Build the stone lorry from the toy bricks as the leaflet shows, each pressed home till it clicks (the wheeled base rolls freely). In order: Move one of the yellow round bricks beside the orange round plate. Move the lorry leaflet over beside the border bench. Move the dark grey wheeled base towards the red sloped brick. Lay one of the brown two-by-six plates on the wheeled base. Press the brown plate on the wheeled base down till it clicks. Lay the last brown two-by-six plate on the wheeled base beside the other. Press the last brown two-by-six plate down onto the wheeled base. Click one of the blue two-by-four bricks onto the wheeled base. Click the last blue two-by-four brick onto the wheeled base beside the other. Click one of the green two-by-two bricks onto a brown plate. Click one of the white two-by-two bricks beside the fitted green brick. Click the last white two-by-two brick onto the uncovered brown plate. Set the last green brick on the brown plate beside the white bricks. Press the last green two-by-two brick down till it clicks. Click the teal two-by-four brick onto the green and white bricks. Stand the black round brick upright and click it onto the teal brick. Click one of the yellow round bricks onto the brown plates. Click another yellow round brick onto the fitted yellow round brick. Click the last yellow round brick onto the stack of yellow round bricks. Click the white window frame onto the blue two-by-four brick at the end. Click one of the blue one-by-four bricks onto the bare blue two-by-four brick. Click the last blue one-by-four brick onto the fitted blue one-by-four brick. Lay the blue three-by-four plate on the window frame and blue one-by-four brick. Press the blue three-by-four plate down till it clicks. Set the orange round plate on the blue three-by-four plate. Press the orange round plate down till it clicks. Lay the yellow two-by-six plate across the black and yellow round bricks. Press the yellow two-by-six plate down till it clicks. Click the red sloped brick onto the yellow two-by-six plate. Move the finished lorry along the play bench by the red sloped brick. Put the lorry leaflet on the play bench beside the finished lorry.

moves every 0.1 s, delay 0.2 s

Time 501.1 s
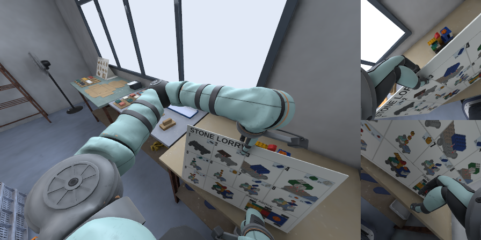C539 R543623270500600500564500577018t513518605i513561606m505536562e552629203 L547581308490598482455480413000t514469604i519459605m504458605e480544341 E540535

L532498479500511499500e532514484
L529499481500510499500
L523501485499509499500
L517507490499506500500
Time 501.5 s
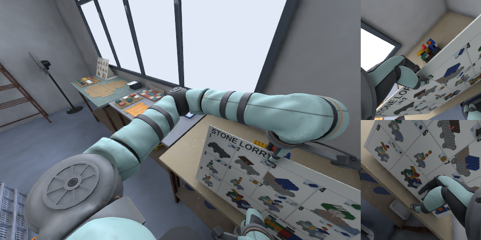C539 R542623270500600500564500577018t513518605i513561606m505536562e552629203 L562581298487598484441480422000t514469604i519459605m504458605e495548334 E540535

L511511496499503501500
L507512503498502501500
L507511508496501502500e501521497
L510508512495500504500e503518495
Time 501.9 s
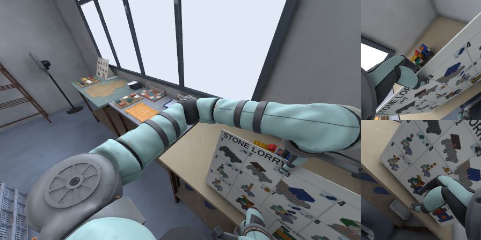C539 R542623270500600500564500577018t513518605i513561606m505536562e552629203 L569585295484597484435478428000t514469604i519459605m504457605e502554330 E540535

L512506514494499505500
L512506514494500505500
L512506514494500505500
L512506513494500505500
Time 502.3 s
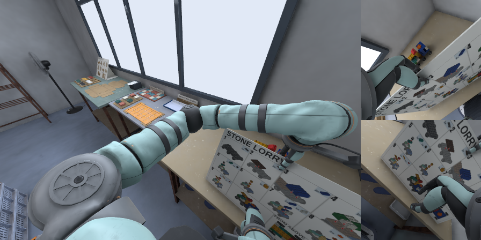C539 R542624270500600500564500577018t513518605i513561606m505536562e552629203 L574590300478594476437467430000t514469604i519459605m504457605e504561327 E540535

L511507513494500505500i497514493m500504498
L511507513494500505500
L509506510496500504500
L505504507497500502500i499512495
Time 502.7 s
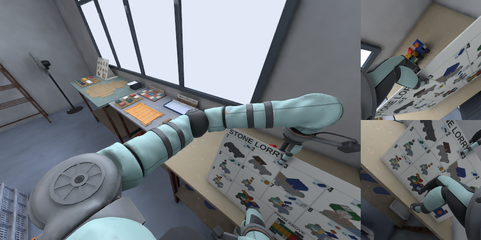C539 R542624270500600500564500577018t513518605i513561606m505536562e552629203 L579593306470589467440455434000t514469604i518459605m504457605e507563324 E540535

L502501503
L500499501500500500500
hold
Li498513494m501505498
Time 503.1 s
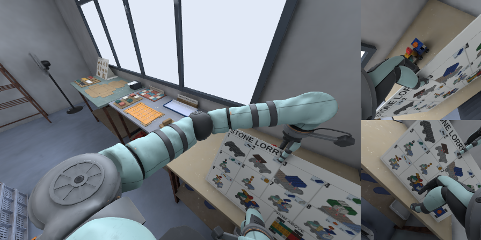C539 R542624270500600500564500577018t513518605i513561606m505536562e552629203 L581595309467587463441451436000t513468604i518458605m503457605e510564321 E540535

hold
hold
Li497515493m500504498
hold
hold
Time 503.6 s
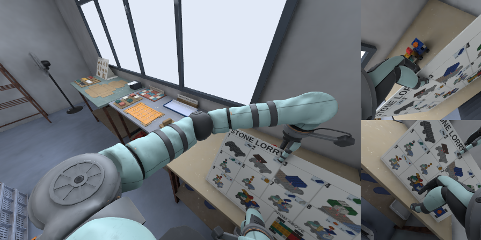C539 R542624270500600500564500577018t513518605i513561606m505536562e552629203 L581595309467587463441451436000t514468604i520459605m504457605e510564321 E540535

Li499512495
L498498500
hold
Li495515492
